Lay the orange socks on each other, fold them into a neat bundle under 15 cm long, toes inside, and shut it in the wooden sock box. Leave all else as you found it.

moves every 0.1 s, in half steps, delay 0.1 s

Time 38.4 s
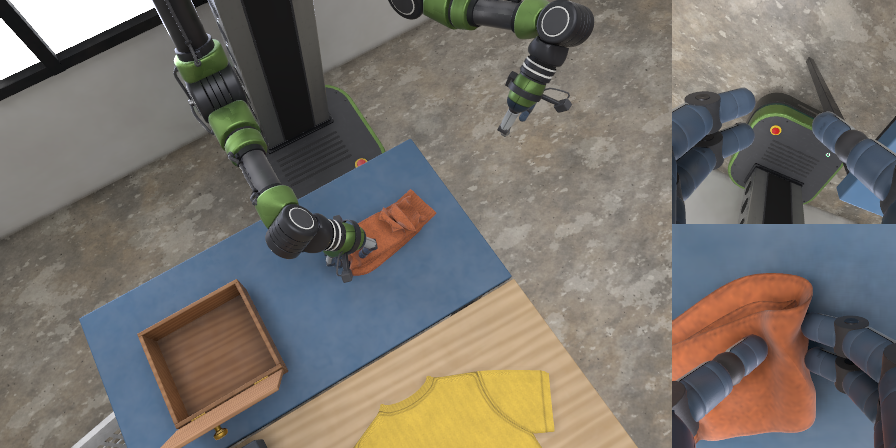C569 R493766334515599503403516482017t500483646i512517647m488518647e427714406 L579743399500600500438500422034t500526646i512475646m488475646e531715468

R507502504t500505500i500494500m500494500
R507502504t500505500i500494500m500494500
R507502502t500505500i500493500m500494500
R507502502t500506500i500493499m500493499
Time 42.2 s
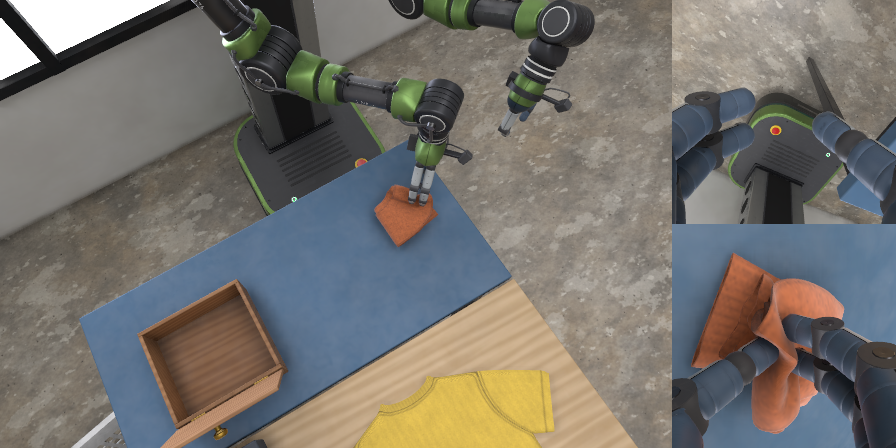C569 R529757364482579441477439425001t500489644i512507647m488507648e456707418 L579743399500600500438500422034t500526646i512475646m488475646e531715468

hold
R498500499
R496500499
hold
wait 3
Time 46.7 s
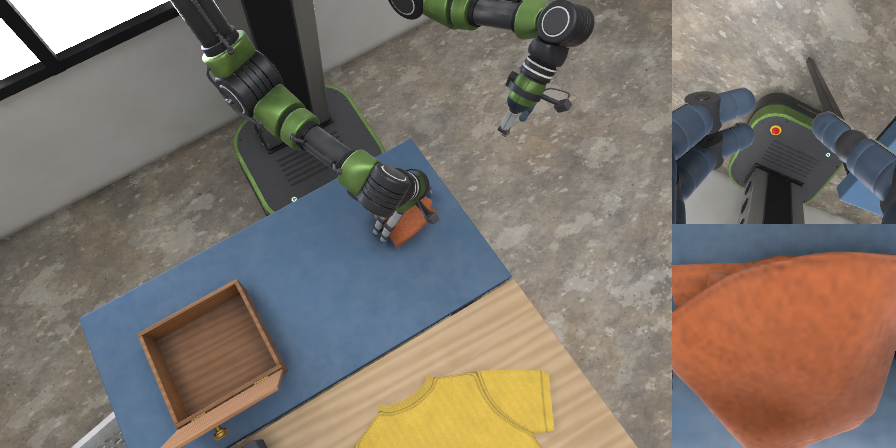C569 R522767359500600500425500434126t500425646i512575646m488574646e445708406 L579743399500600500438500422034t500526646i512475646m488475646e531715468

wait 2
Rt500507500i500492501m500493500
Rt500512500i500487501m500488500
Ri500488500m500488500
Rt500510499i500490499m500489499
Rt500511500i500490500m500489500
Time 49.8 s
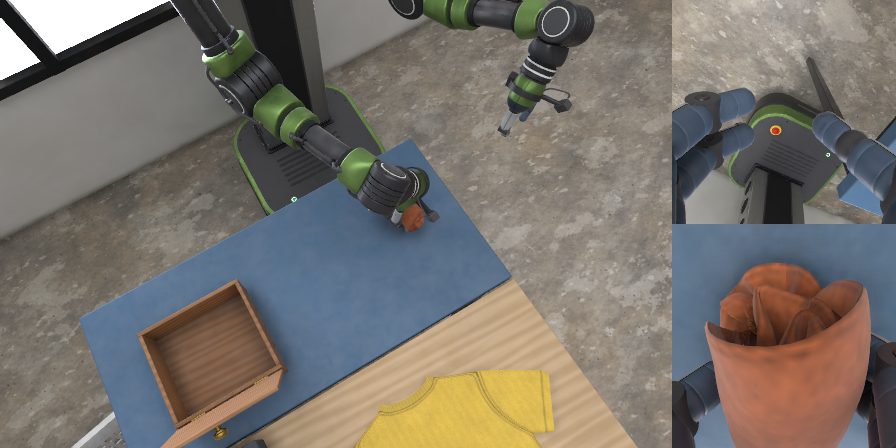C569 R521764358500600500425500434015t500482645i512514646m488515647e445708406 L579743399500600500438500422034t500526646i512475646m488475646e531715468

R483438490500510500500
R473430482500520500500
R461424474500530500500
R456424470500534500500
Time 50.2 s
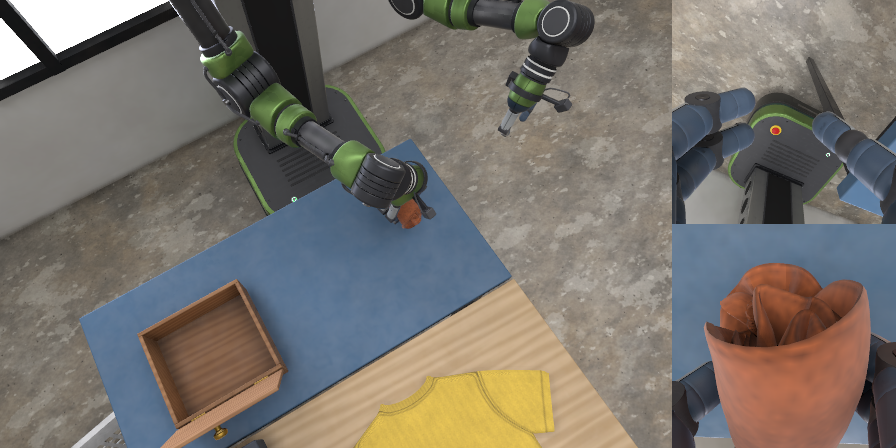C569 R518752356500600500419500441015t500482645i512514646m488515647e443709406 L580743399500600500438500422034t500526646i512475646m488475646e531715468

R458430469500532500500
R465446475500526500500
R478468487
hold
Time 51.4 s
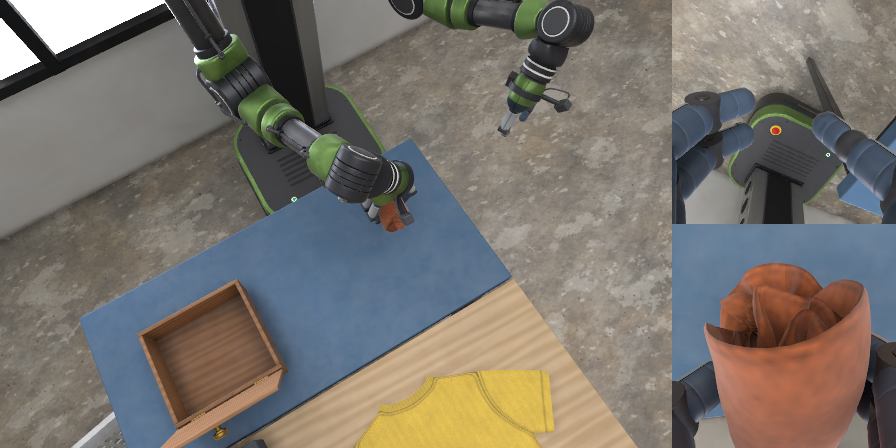C569 R512742351500600500410500456015t500482645i512514646m488515647e440710405 L579743399500600500438500422034t500526646i512475646m488475646e531715468

R443490458500528500500
R410484433500544500500
R390482420500552500500
R379478410500558500500
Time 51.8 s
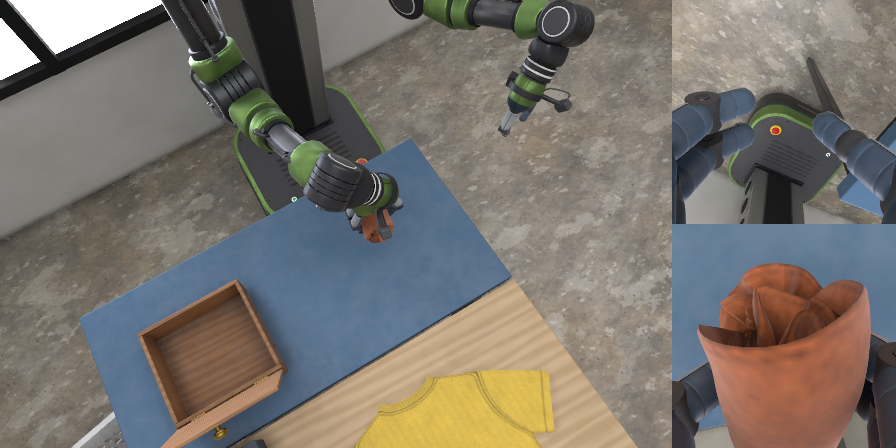C569 R502740343500600500404500472015t500483645i512514646m488515647e437711404 L580743399500600500438500422034t500526646i512475646m488475646e531715468

R375478407500560500500
R375478407500562500500
R373480407498562500500
R373482407498562500500
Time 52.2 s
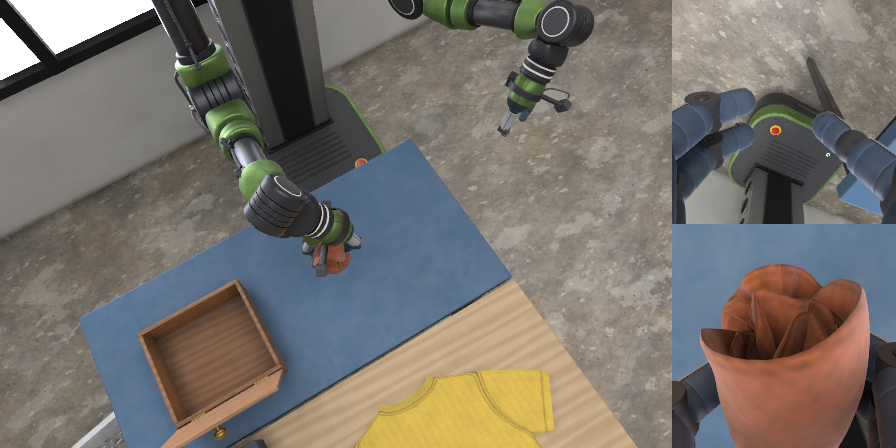C569 R478736324500600501401500512014t500484644i512514646m488515647e428711400 L579743399500600500438500422034t500526646i512475646m488475646e531715468

R374484405498562500500
R374490405499562502500
R374496405499560502500
R375502407498560500500
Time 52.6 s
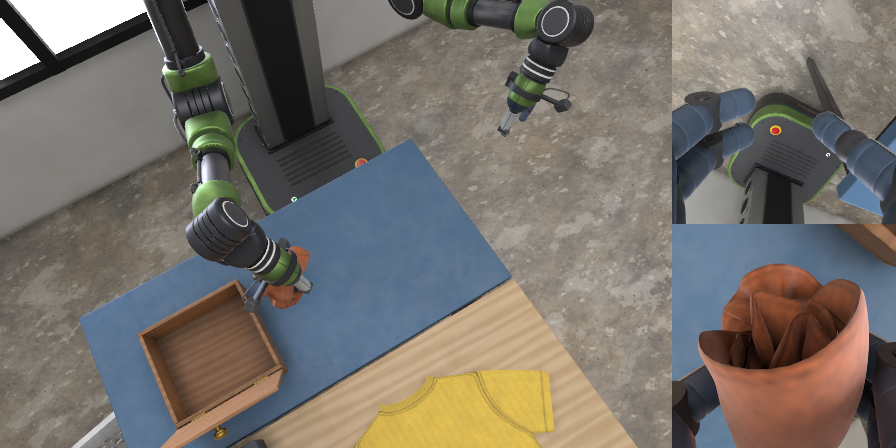C569 R459735310500600500410500543013t500484644i512514646m488515647e423710396 L579743399500600500438500422034t500526646i512475646m488475646e531715468

R375504407498560500500
R375506407498562500500
R377506408498560500500
R390506418499554502500t500511496
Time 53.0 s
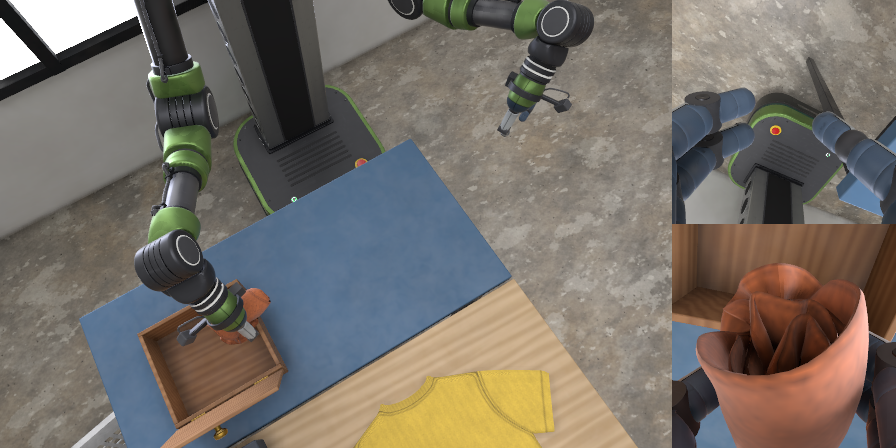C569 R438736293501600500431500572013t500484644i512514646m488514647e417707389 L579743398500600500438500422034t500526646i512475646m488475646e531715468

R409504431499544502500
R443502458499528502500
R473500482498514500500
hold
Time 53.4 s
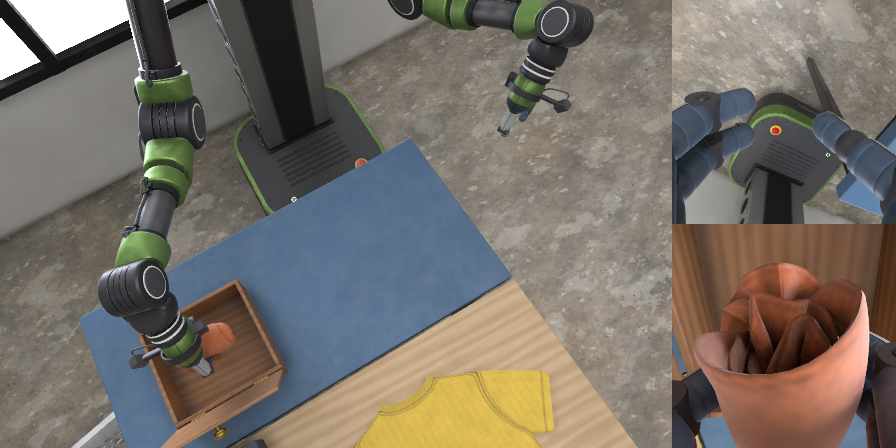C569 R423737282500600501450500587012t500485644i512514646m488514647e413702381 L579743398500600500438500422034t500526646i512475646m488475646e531715468

hold
hold
hold
hold
R503498503
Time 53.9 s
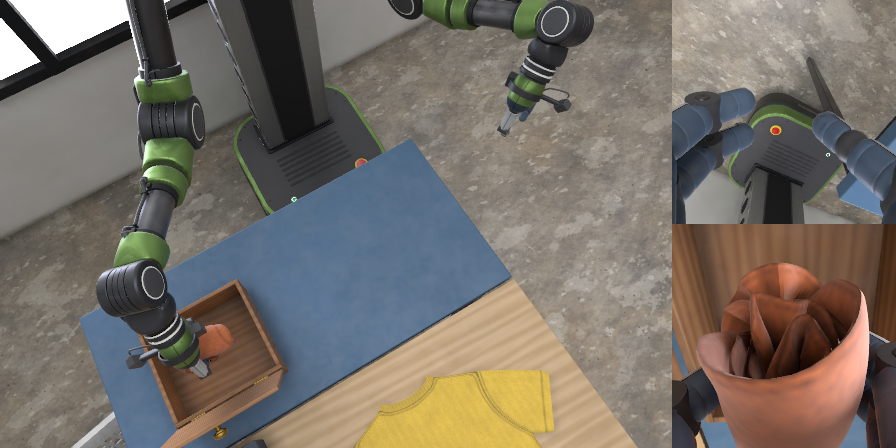C569 R423737282500600500451500587012t500485644i512514646m488514647e412702381 L579743398500600500438500422034t500526646i512475646m488475646e531715469

R505498503
hold
hold
hold
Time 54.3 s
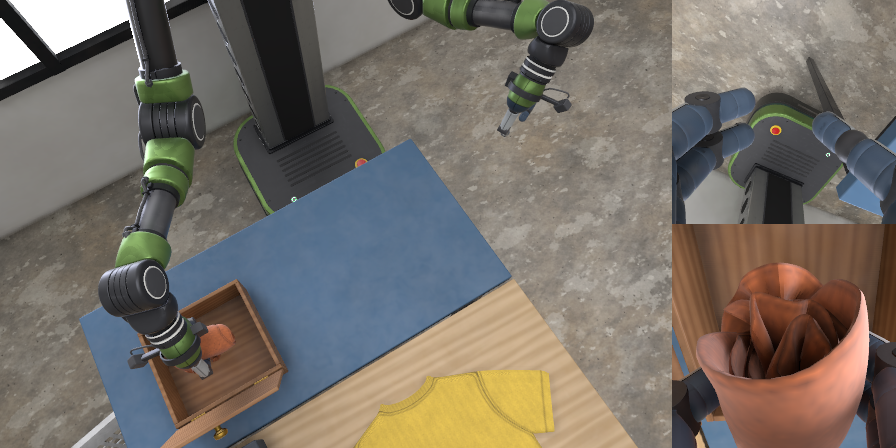C569 R423737282500600500451500587012t500485644i512514646m488514647e412702381 L579743398500600500438500422034t500526646i512475646m488475646e531715468

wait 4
R497512505
R494530508500502500500
R492550510
R492562510
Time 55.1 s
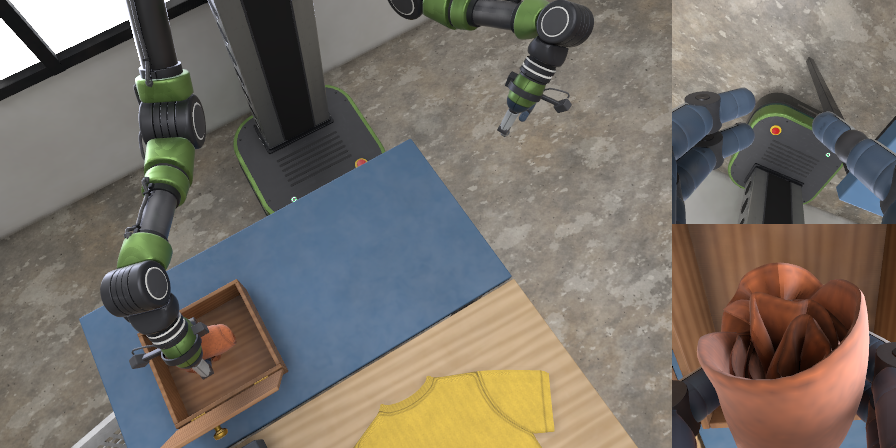C569 R423740282500600500451500587012t500485644i512514646m488514647e412702382 L579743398500600500438500422034t500526646i512475646m488475646e531715468

R496570507
R497570505
R499570504
R499564504
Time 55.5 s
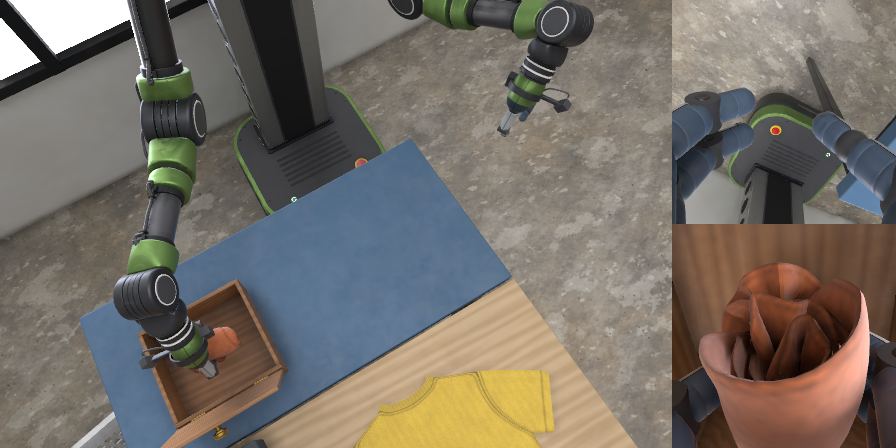C569 R422752283500600500451500587012t500485644i512514646m488514647e412704384 L579743398500600500438500422034t500526646i512475646m488475646e531715468

R501554504
R500542502
R500530502
R500522502
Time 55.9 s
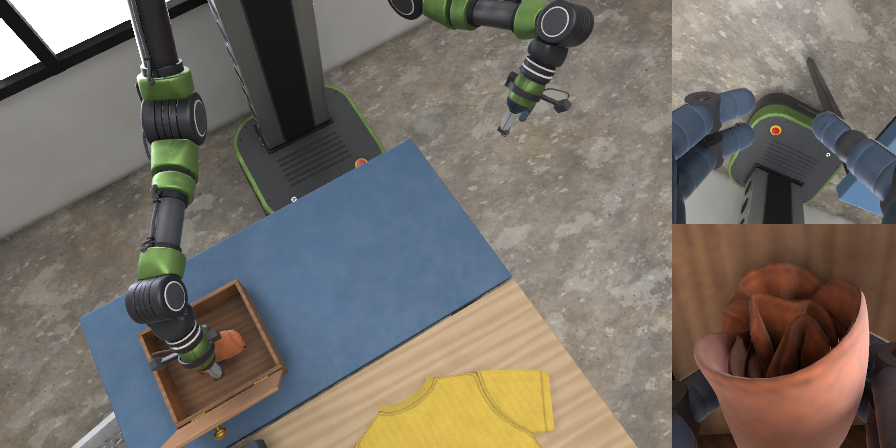C569 R422762283500600500451500587012t500485644i512514646m488514647e412704385 L579743398500600500438500422034t500526646i512475646m488475646e531715468

hold
R500504502
hold
hold
hold
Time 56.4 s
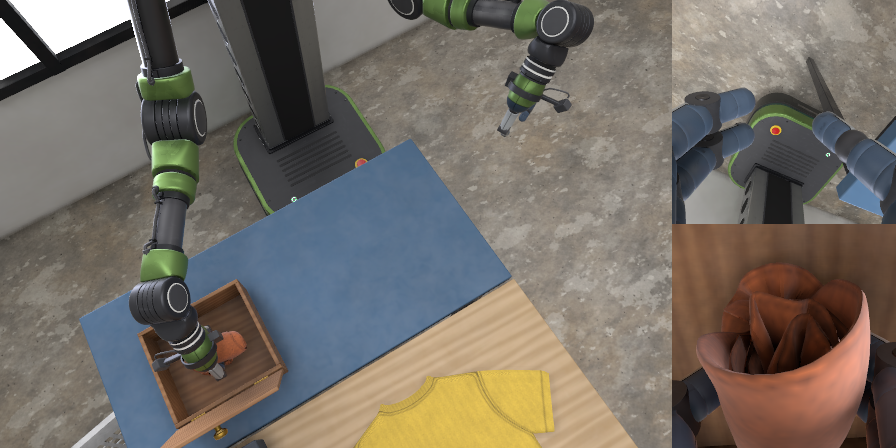C569 R422764283500600500451500587012t500485644i512514646m488514647e412705385 L579743398500600500438500422034t500526646i512475646m488475646e531715468

Rt500503499i500499500m500498499
Rt500482503i500520503m500519502
Rt500462502i500539501m500539501
Rt500460501i500536501m500536501
Rt500471498i500528498m500529498
Rt500487498m500514498
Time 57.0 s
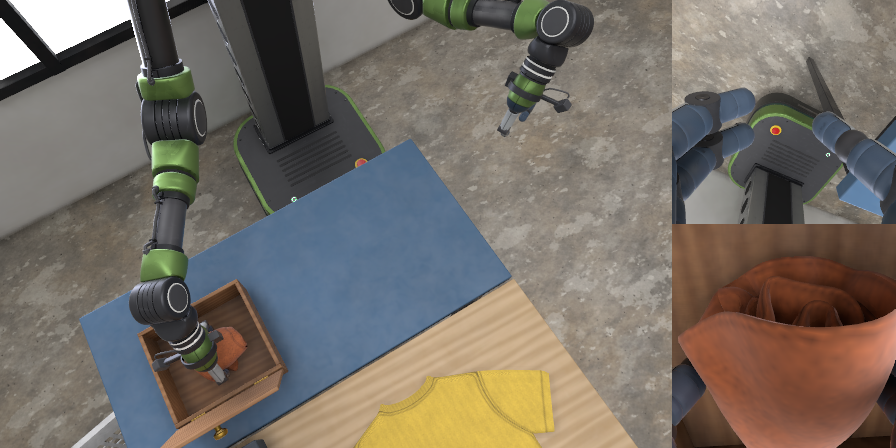C569 R422764283500600500451500587074t500453647i512544649m488544649e412705385 L579743398500600500438500422034t500526646i512475646m488475646e531715468

hold
Rm500502499
R499496502
hold
R499490502
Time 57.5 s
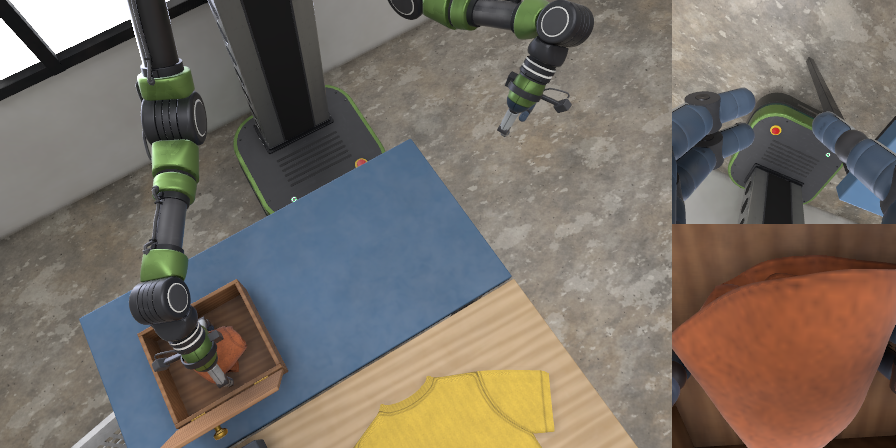C569 R422764283500600500451500587100t500441645i512558647m488558647e412705385 L579743398500600500438500422034t500526646i512475646m488475646e531715468

R500486502
R500476502
R500468502
R500460502
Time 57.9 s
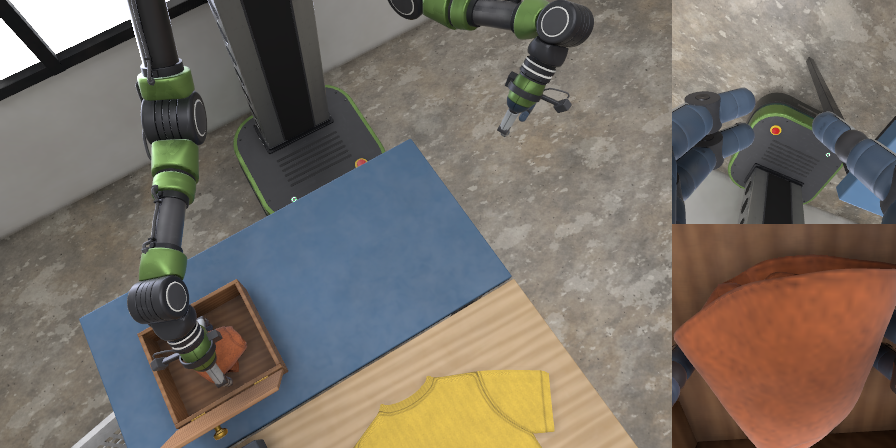C569 R422762283500600500452500587100t500441645i512558647m488558647e412705385 L579743398500600500438500422034t500526646i512475646m488475646e531715468

R500452502
R500442502
R500430502
R499424502
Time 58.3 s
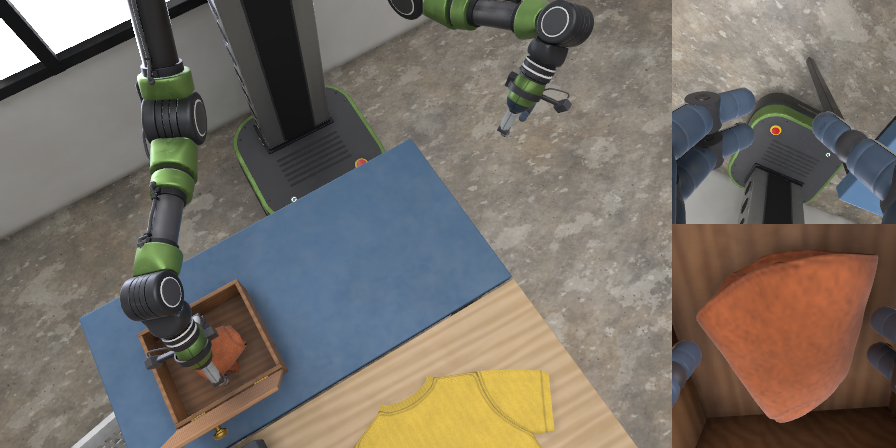C569 R422755283500600500451500587100t500441645i512558647m488558647e412705385 L579743398500600500438500422034t500526646i512475646m488475646e531715468

R499420502
R499426502
R500436502
R500456502
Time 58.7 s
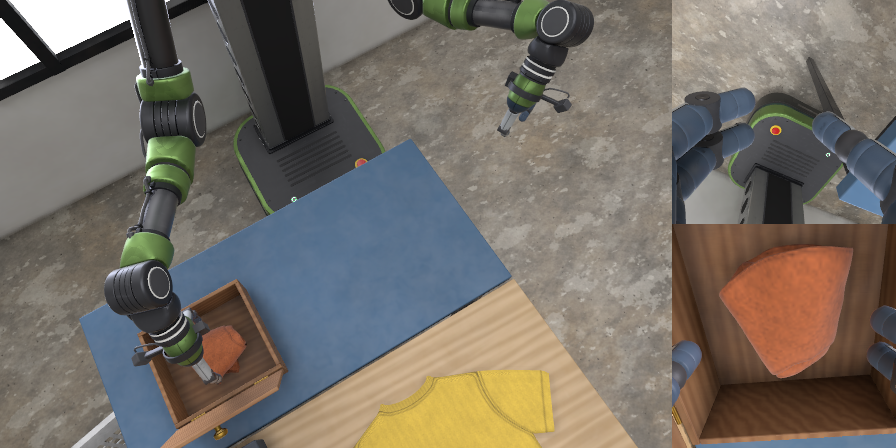C569 R422741283500600500451500587100t500441645i512558647m488558647e412703384 L579743398500600500438500422034t500526646i512475646m488475646e531715468

hold
hold
hold
hold
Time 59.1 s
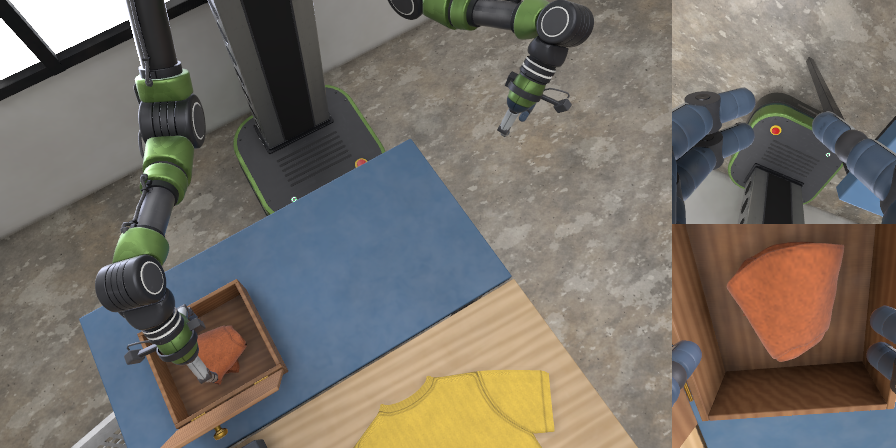C569 R422736283500600500451500587100t500441645i512558647m488558647e412703383 L579743398500600500438500422034t500526646i512475646m488475646e531715468

R512472497498498499500t500506500i500495500m500494500
R527442491498496499500t500512500i500489500m500488500
R541410484495494497500t500512500i500489500m500488500
R551392481493492498500t500512500i500489500m500488500
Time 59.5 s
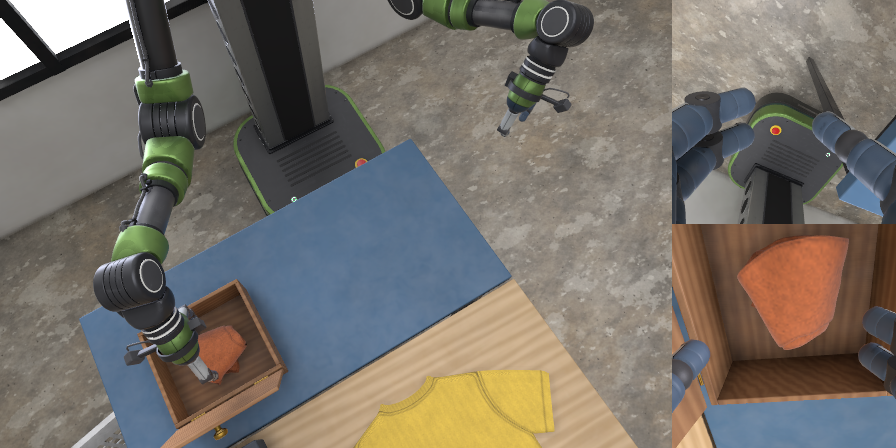C569 R425731282501600499450501587085t500448646i512551647m488550647e413702381 L579743398500600500438500422034t500526646i512475646m488475646e531715468

R557380480493492496500t500512500i500488500m500488500
R559378480493492496500t500512500i500488500m500488500
R558376478493492496500t500512500i500488500m500488500
R560380475493492496500t500512500i500488500m500488500
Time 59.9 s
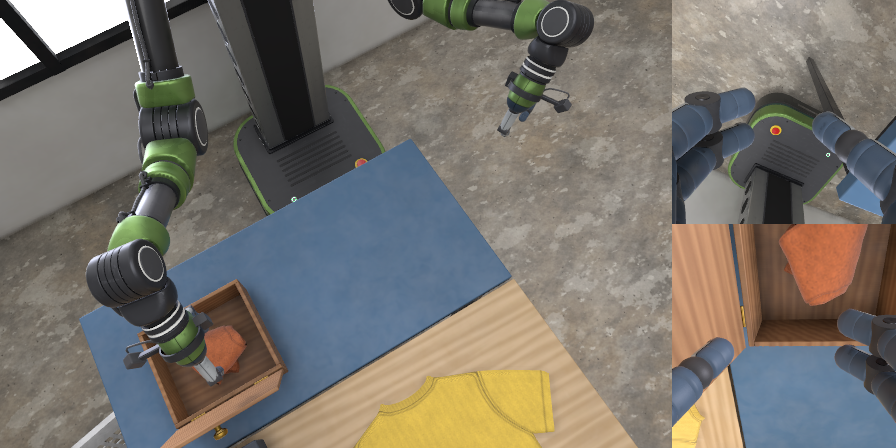C569 R435711278503600495446506584057t500463646i512538647m488536647e416696374 L579743398500600500438500422034t500526646i512475646m488475646e531715468

R558392466491492496500t500501500i500499500m500499500
R555408454491494496500t500505499i500496499m500496499
R551430438491496496500t500504500i500496500m500496500
R549450429490498494500
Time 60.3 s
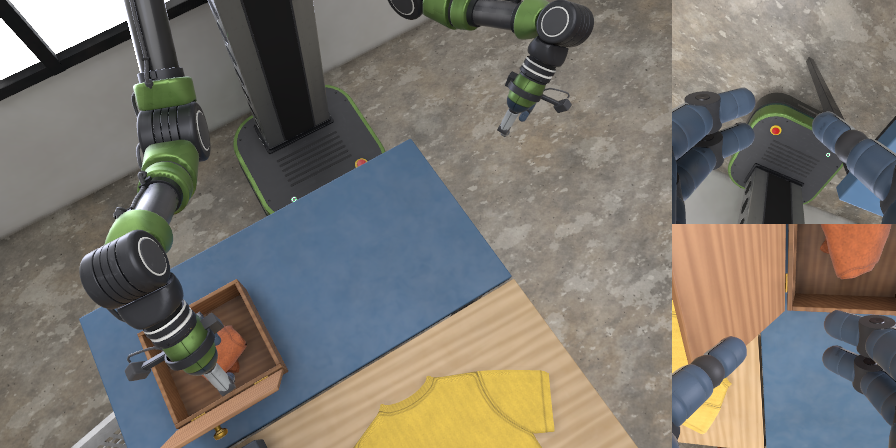C569 R445693271505599490443511581044t500470645i512531647m488530646e421686365 L579743398500600500438500422034t500526646i512475646m488475646e531715468

R546472425490500494500i500495500m500496500
R541486430t500505499m500497499
R531498443t500501500m500499500
R523504459
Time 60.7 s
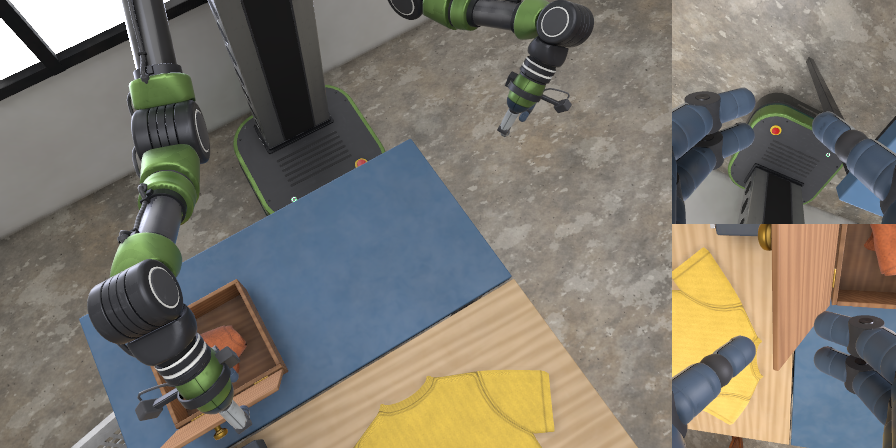C569 R453688258508599486443516581033t500475645i512526647m488525646e424675358 L579743398500600500438500422034t500526646i512475646m488475646e531716469

R513506476
R506504490t500499500
hold
hold
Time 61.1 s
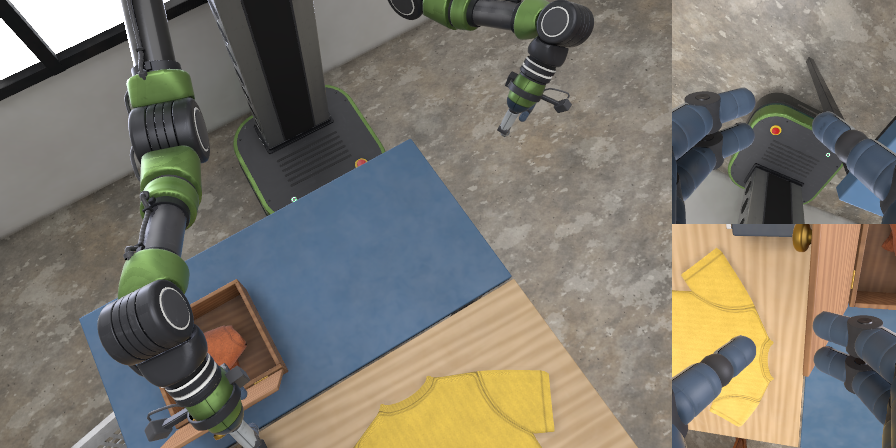C569 R455689254508599486443517581034t500474645i512525647m488525647e426669355 L579743398500600500438500422034t500526646i512475646m488475646e531716469

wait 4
R497498503
hold
hold
hold
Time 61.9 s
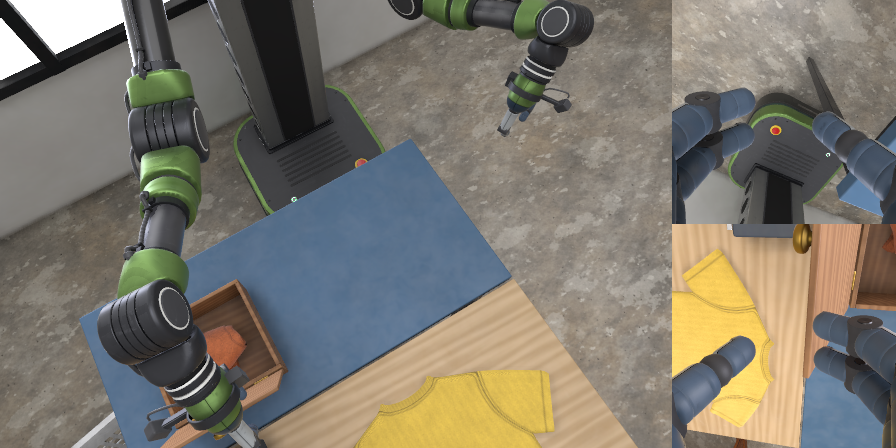C569 R455689254508599485443517581034t500474645i512525647m488525647e426670355 L579743398500600500438500422034t500526646i512475646m488475646e531716469

R498514507
R497530511
R495546514
R494552516
R489548521498500499500
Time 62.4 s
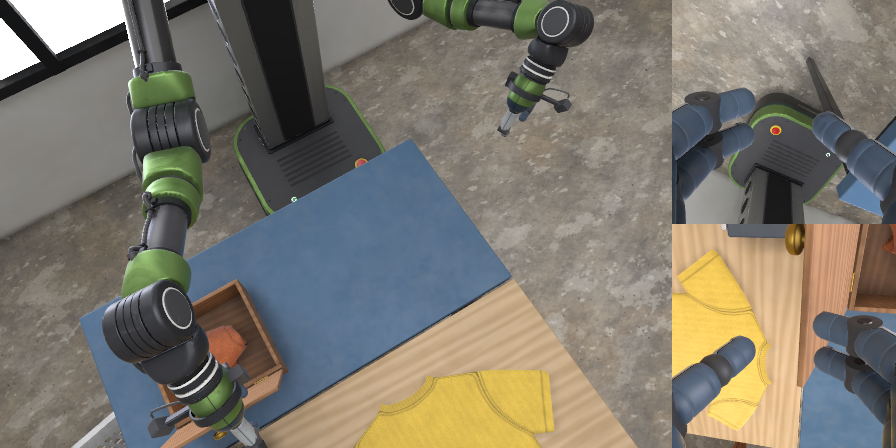C569 R454695255508599485443517581034t500474645i512525647m488525647e425674358 L579743398500600500438500422034t500526646i512475646m488475646e531716469

R485540530496500499500
R478524544493500498500
R470510557491500496500
R465500566490500494500
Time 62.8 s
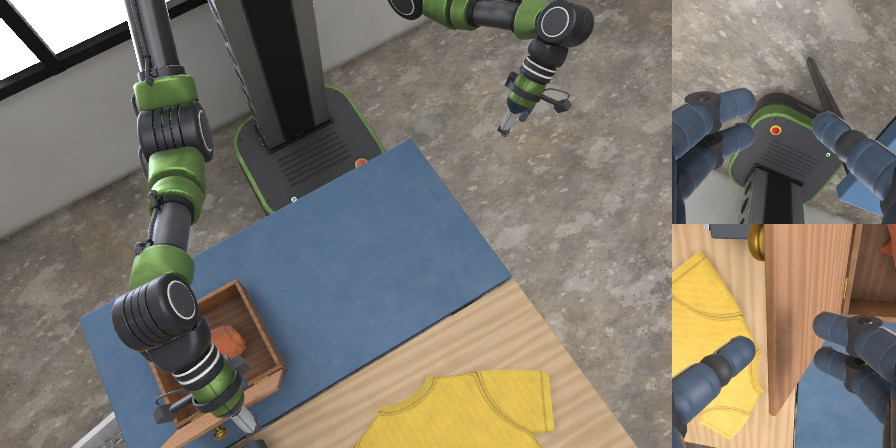C569 R451701260509598482443520580034t500474645i512525647m488525647e423685365 L579743398500600500438500422034t500526646i512475646m488475646e531716469

R462500571488500493500
R459504576488500493500
R457512578486500491500
R456522581483500490500
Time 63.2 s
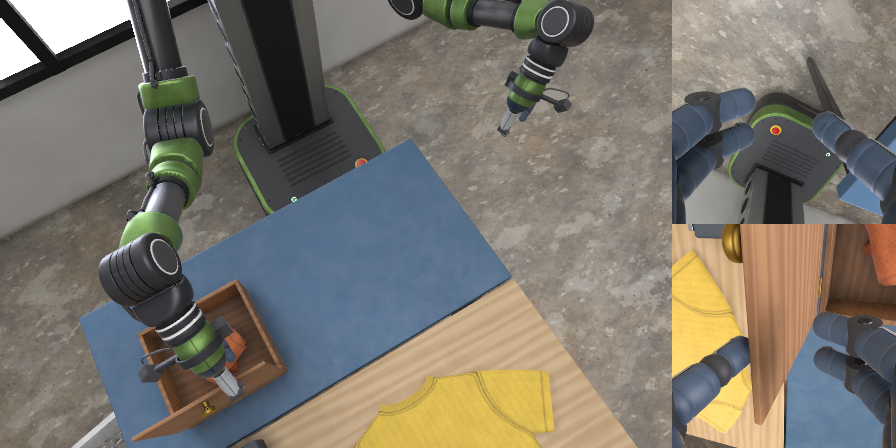C569 R445702272513596475445528578034t500474645i512525647m488525647e418697376 L579743398500600500438500422034t500526646i512475646m488475646e531715469

R456530583481500488500
R456542583481500488500
R456548583479500489500
R457558578479500489500
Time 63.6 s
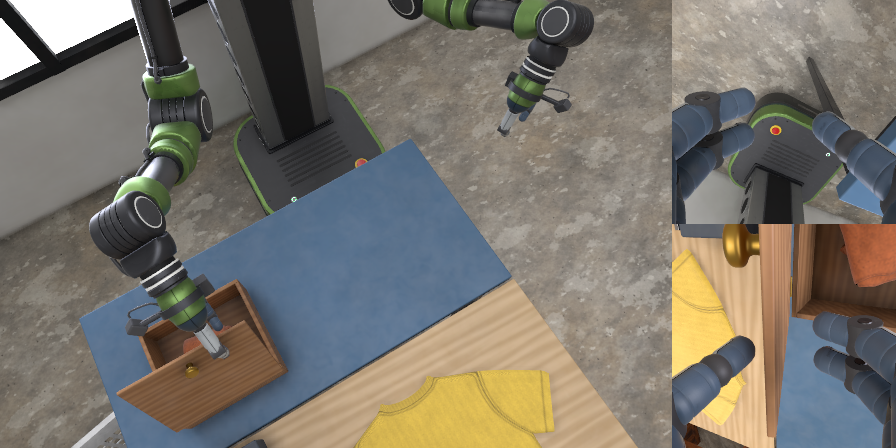C569 R438706284519592465447539575034t500474645i512525647m488525647e414707390 L579743398500600500438500422034t500526646i512475646m488475646e531715468

R460566573476500487500
R465574566478500487500
R469578559479500489500
R473580550481500490500
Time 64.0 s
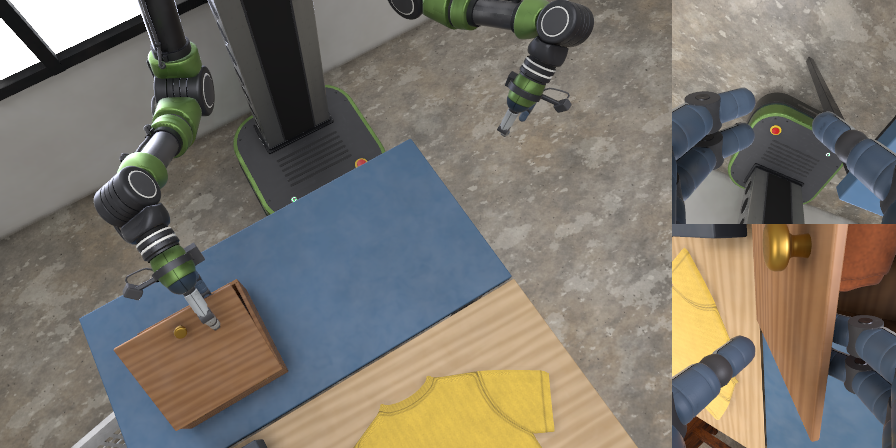C569 R431717296526585454450553569035t500474645i512526647m488525647e410717412 L579743399500600500438500422034t500526646i512475646m488475646e531715468

R477580541486500491500i500499500
R483578533488500493500
R488572526488500495500
R489564521490500494500i500498500
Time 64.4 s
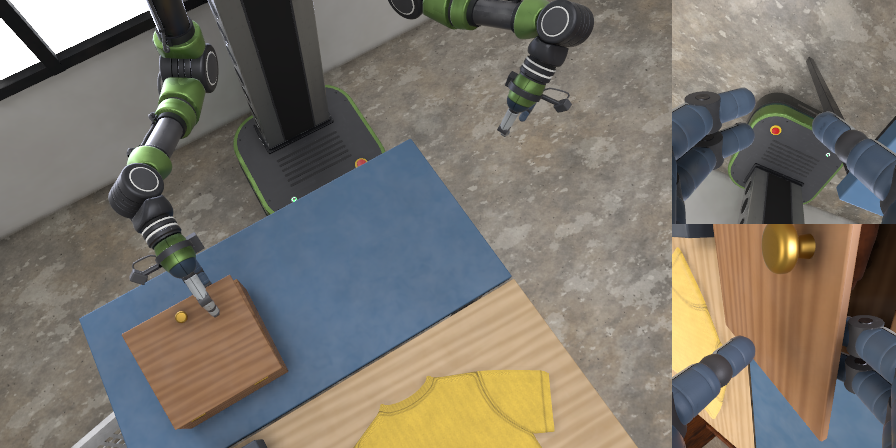C569 R427731303530578446453562563035t500474645i512526647m488525647e410720428 L579743399500600500438500422034t500526646i512475646m488475646e531715468

R488554519491500496500
R488536519
R488520519
R491508521
